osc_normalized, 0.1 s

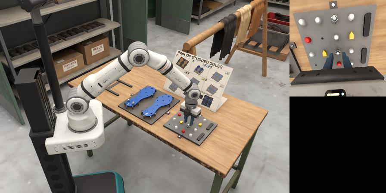R 667 -42 40, 1 0 -100, 64 -76 1, 28. Base. Camera 228 -1059 1022, 14 79 -59, 99 -17 0

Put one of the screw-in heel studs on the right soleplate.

[0.003, -0.001, -0.036, 0.000, 0.000, 0.000, 0.49, 0.000, 0.000, 0.000]
